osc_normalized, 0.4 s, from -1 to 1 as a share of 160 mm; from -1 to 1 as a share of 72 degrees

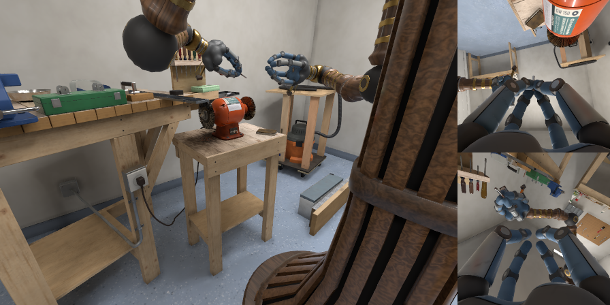R 471 -188 1109, 37 92 14, -88 30 36, 21, tips 0 -20 179, 19 0 179, 0 20 179, -20 0 179. L 614 -121 1090, -17 -85 -50, 85 13 -51, 0, tips 0 9 178, 9 0 178, 0 -9 178, -9 0 178. Base. Camera -150 569 1123, 71 -59 -39, -64 -77 -1

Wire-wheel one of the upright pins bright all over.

[0.115, 0.290, 0.044, 0.000, 0.000, 0.000, 0.79, 0.000, 0.000, 0.000, 0.000, 0.000, 0.000, 0.000, 0.000, 0.000, 0.000, 0.000, 0.000, -0.342, 0.496, 0.218, -0.152, 0.264, -0.026, 1.00, 0.000, 0.000, 0.000, 0.000, 0.000, 0.000, 0.000, 0.000, 0.000, 0.000, 0.000, 0.000, 0.000, 0.000, 0.000]
